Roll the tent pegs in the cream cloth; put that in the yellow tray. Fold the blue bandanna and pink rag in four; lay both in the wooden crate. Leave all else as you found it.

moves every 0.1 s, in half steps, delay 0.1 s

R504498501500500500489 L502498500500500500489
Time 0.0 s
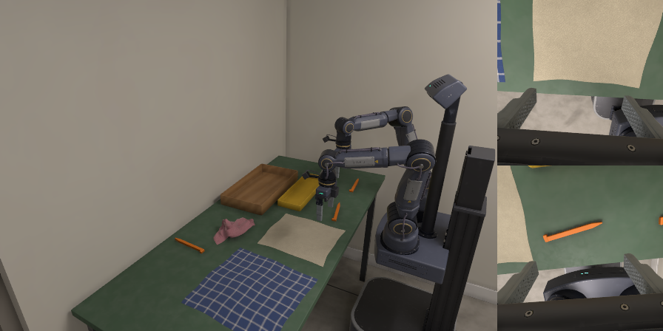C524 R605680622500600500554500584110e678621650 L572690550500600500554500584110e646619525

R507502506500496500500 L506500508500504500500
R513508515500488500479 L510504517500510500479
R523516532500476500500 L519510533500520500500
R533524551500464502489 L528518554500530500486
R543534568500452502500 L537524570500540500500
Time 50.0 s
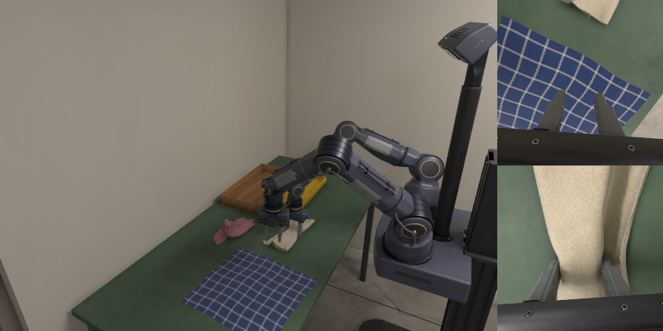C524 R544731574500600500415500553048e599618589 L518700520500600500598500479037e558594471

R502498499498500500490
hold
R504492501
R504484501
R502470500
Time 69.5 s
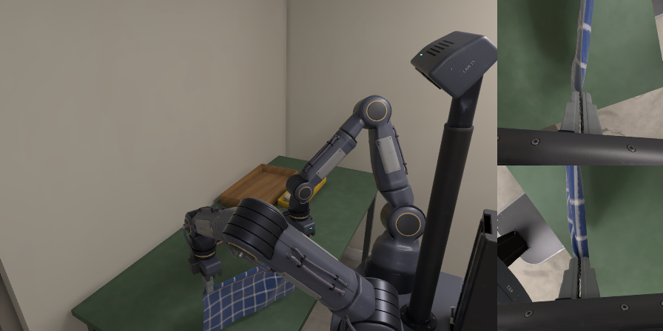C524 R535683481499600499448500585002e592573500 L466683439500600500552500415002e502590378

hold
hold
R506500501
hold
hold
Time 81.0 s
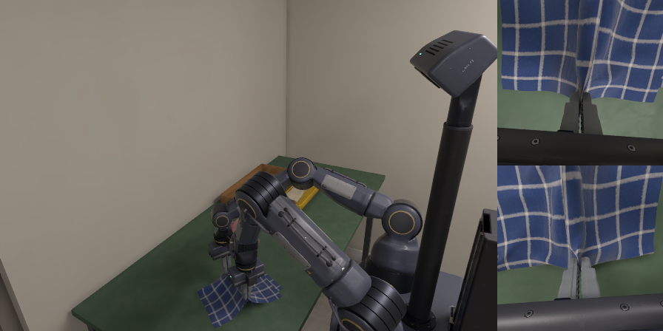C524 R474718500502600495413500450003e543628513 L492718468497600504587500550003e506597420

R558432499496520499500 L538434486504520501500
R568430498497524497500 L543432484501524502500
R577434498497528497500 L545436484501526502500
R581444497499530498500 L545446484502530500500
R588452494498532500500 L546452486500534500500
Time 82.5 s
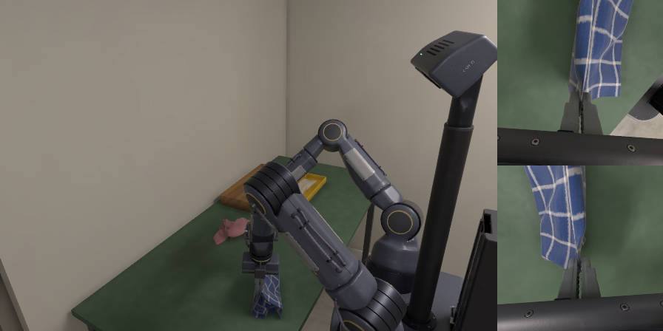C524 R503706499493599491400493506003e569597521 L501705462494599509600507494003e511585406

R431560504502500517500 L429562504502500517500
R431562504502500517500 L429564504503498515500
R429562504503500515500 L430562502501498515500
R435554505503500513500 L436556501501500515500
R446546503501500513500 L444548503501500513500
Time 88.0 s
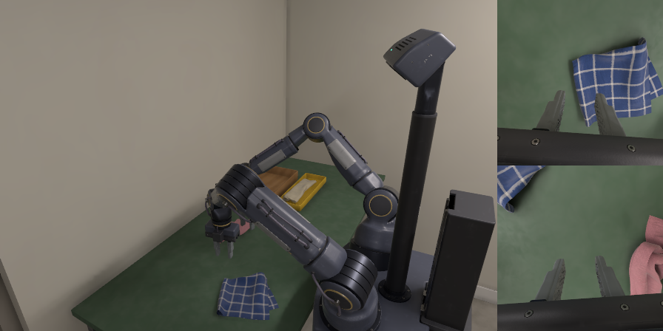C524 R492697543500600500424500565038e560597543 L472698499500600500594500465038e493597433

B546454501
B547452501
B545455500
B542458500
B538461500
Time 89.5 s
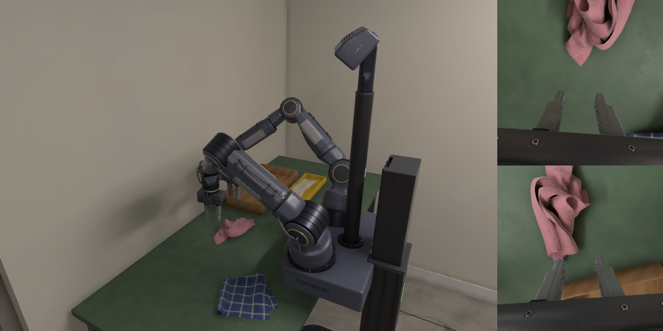C524 R478697600500600500424500565038e544596603 L458698557500600500594500465038e478597493

hold
hold
L502500499500508500500
L502504500500520500500
L503508503502536500500
L503512505502550500500
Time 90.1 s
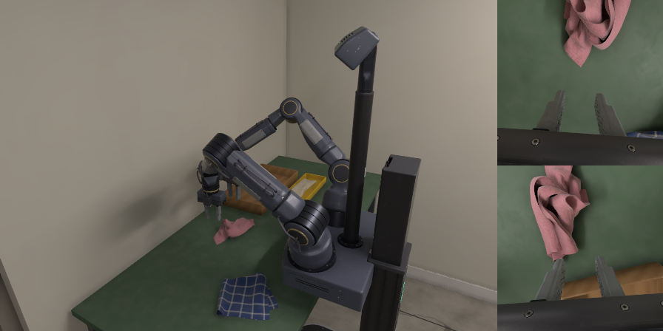C524 R478697600500600500424500565038e544596603 L458698557500600500591500458038e477598493

L503516503502562500500
L505518505502572500500
L503518505504574501500
L503518505504574501500
L505520505504576501500
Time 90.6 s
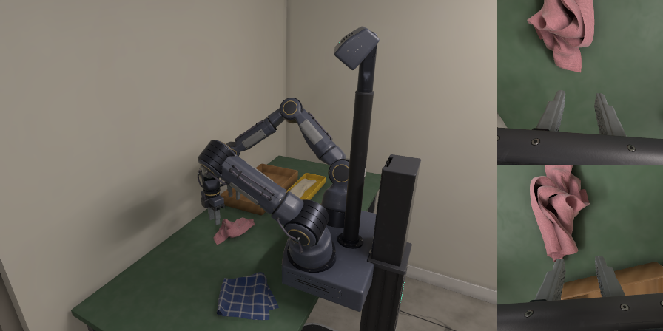C524 R478697600500600500424500565038e544596603 L458703559500600502552502415038e473603492

L504520507503574503500
L505524505501566502500
L503528503501558502500
L503538503502542500500
L501546502502526500500
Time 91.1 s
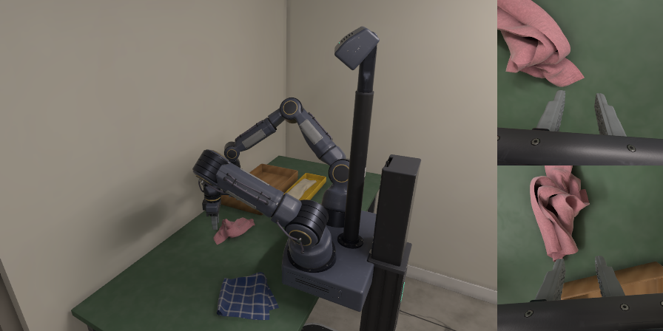C524 R478697600500600500424500565038e544596603 L459709560501600504490504401038e469610491

L500546500
L500544498
L502530499
L502518499
L502508499
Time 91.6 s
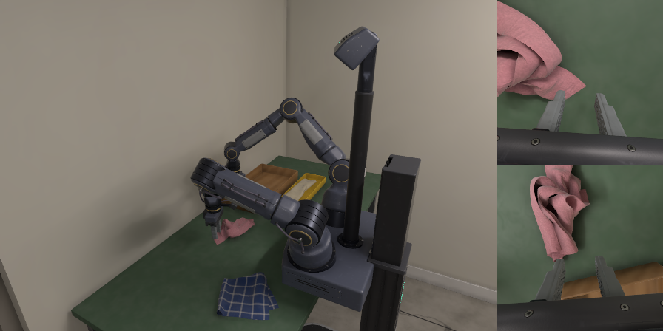C524 R478697600500600500424500565038e544596603 L459721561502600504478505403038e466617494

hold
hold
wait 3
L502496499
hold
L502498500
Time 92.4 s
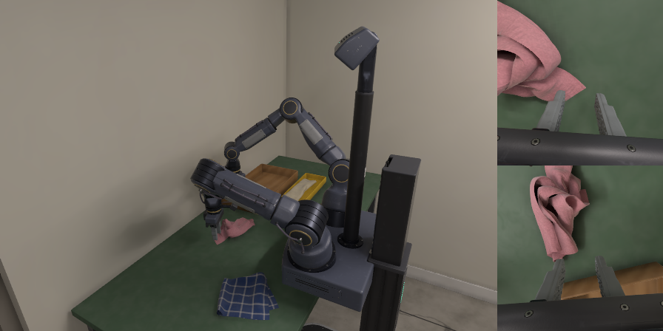C524 R478697600500600500424500565038e544596603 L459722561501600504478505402038e466618494

hold
hold
L502504499
L502512500e494516501
L500522500
L500528502
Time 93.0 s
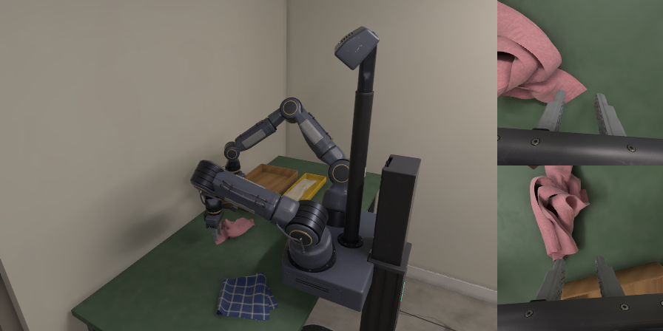C524 R478697600500600500424500565038e544596603 L459724561502600504479505402038e466619495

L500530502
L500526502
L502522500
L502516499
L502510499
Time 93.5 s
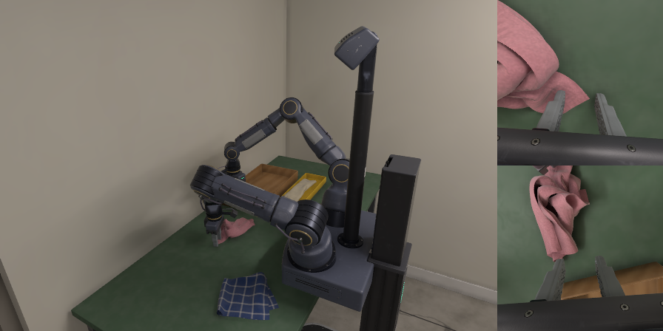C524 R478697600500600500424500565038e544596603 L459732562502600504478505402038e465624497

L500506498
L500506498500502500500
hold
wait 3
L500506498500500500488
L501506502
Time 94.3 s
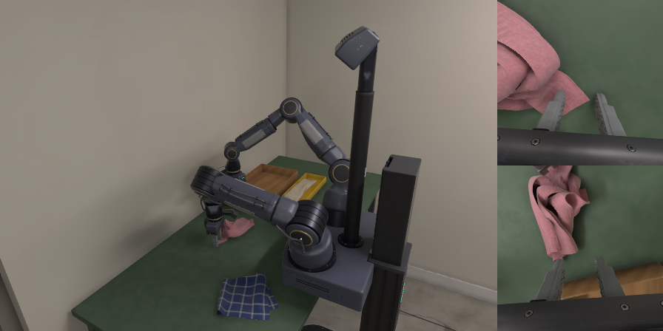C524 R478697600500600500424500565038e544596603 L459732562501600504478505403038e464625497

L503506505502500500475
L503506505
L503506503498500501492
L503508503498500501494
L503508503
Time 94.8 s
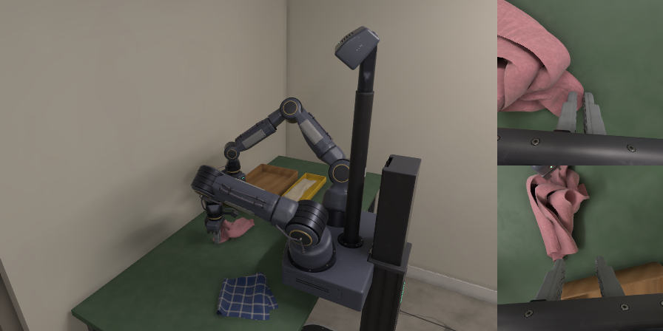C524 R478697600500600500424500565038e544596603 L459732564501600505478505403004e465625498

L502508500500500500495
L502508500
hold
hold
R511492496497502503505 L502500499
R522484493494504509511 L502490499
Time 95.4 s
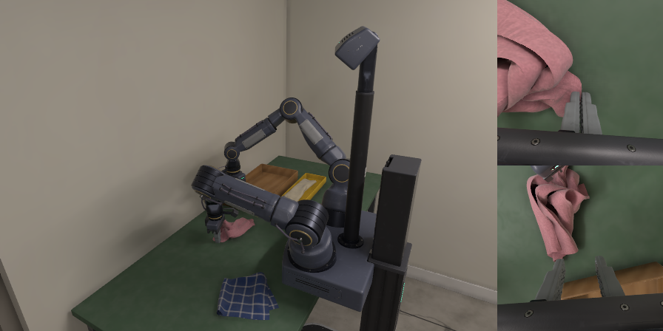C524 R478697600500600500424500565038e544596603 L459732564501600505478505403002e465626499

R542472487488506516500 L502470499498498500500
R560460481482508523516 L505448497498494500500
R575450477475510529500 L509426498500486500500
R582444474472512530506 L511412498500476500500
R587442473470514532500 L513400497498466500500
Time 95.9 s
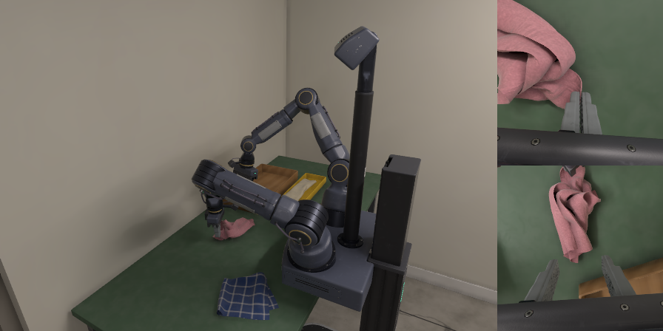C524 R490689597483598487429497570054e565586607 L460722564501600505483505402002e467618497

R585444473470512530500 L514396495497460497500
R575450477473510526500 L515394495497456497500
R565456478474508523500 L515390495496452499500e531444481
R545468484480504516500 L515392495496454499500
R527480490487502511500 L514392495498454500500
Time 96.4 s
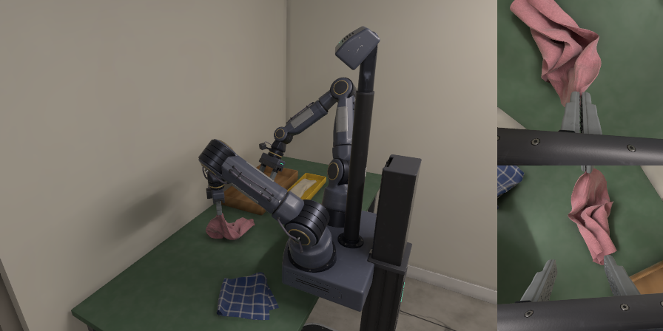C524 R512675590456583467438498578060e599577602 L464693563500600503522502402002e475600492

R512490493 L515392495498454500500
R505496495 L518392494498452500500
L516398494498448500500
L515400495498440500500
L518410494498428500500
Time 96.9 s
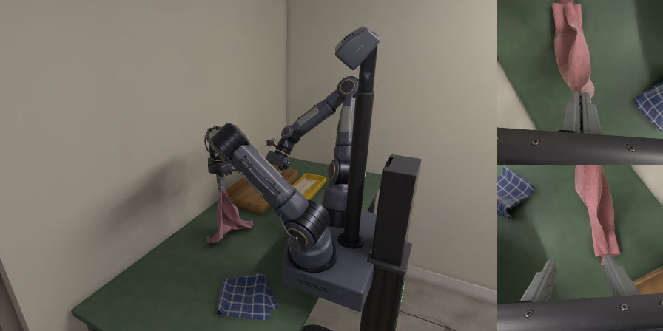C524 R515672589451579462439500579060e603576598 L468664562500600501563501422002e485587487

L520418494498418500500
L522424493500412500500
L522426493500408500500
L520430493500408500500
L520430494500408500500
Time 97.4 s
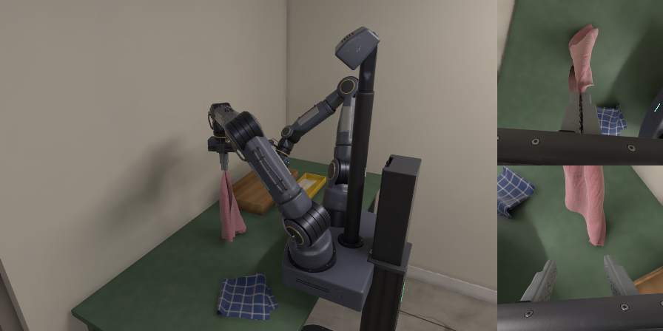C524 R515672589451579462438500579060e603576599 L473641561500600500599500488002e496579486

L520436494500416498500
L515444495500426500500
L511462496500448500500
L507478496500468500500
L503490495500484500500
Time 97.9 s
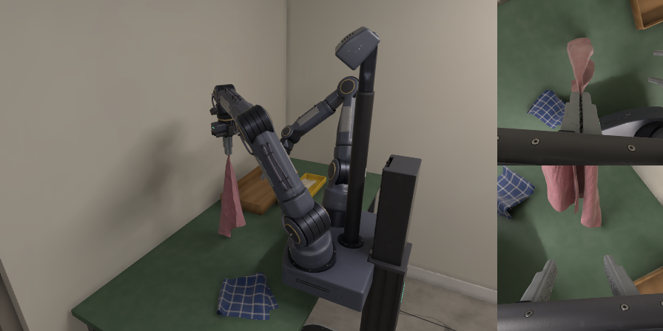C524 R515672589451579462438500579060e603576599 L478625561500600500581500558001e504575487

hold
hold
hold
hold
hold
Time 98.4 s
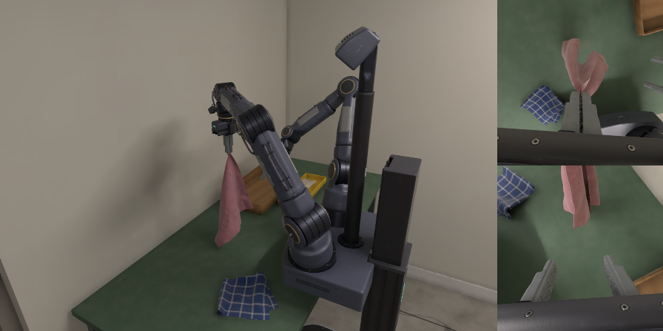C524 R515672589451579462438500579060e603576599 L478625560500600500579500561001e504574487

R501498496
hold
hold
hold
hold
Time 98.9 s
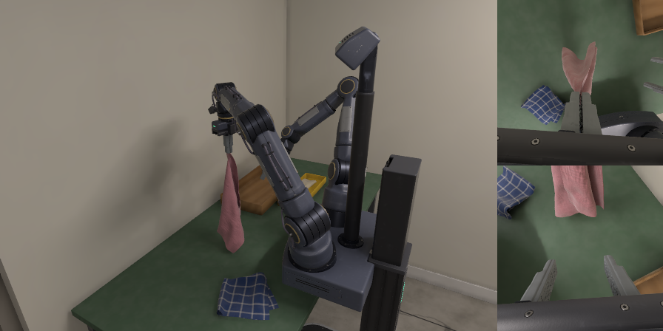C524 R515672589451579462438500579060e603576598 L478625560500600500579500561001e504574487

hold
hold
hold
hold
hold
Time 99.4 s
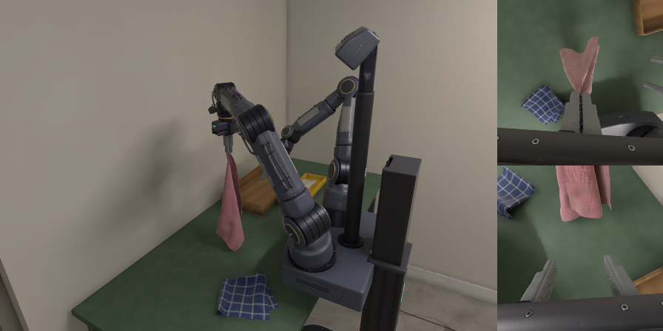C524 R515672589451579462438500579060e603576598 L478625560500600500579500561001e504574487

hold
hold
hold
hold
hold
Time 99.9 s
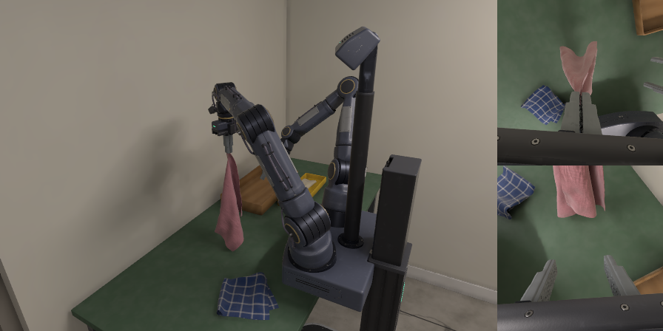C524 R515672589451579462438500579060e603576599 L478625560500600500579500561001e504574487

hold
hold
hold
hold
hold
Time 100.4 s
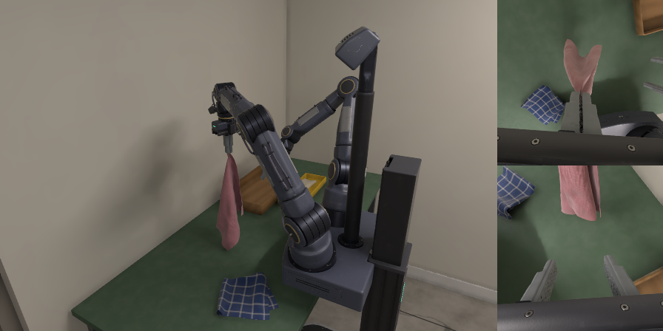C524 R515672589451579462438500579060e603576599 L478625560500600500579500561001e504574487

hold
hold
hold
hold
hold
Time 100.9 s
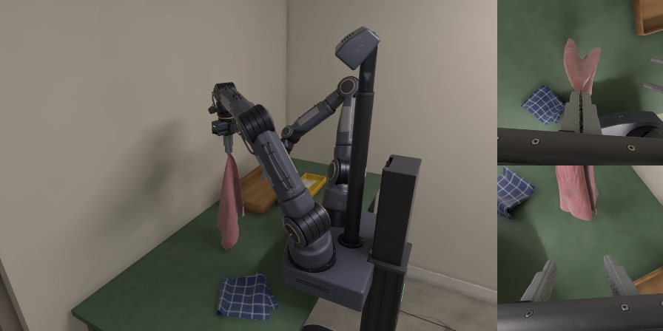C524 R515672589451579462438500579060e603576599 L478625560500600500579500561001e504574487

hold
hold
hold
hold
hold
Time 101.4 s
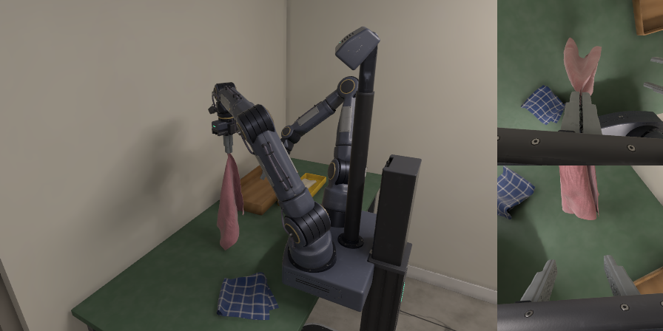C524 R515672589451579462438500579060e603576599 L478625560500600500579500561001e504574487

hold
hold
hold
hold
hold
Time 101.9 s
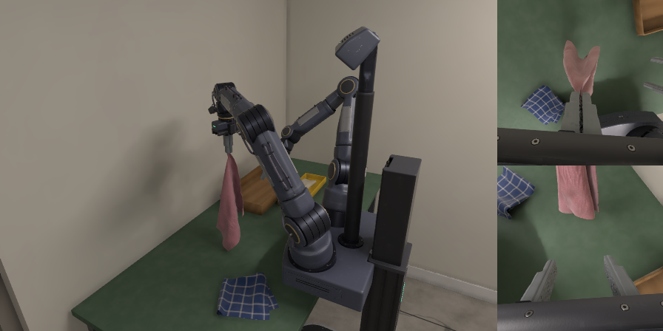C524 R515672589451579462438500579060e603576599 L478625560500600500579500561001e504574487

hold
hold
hold
hold
hold
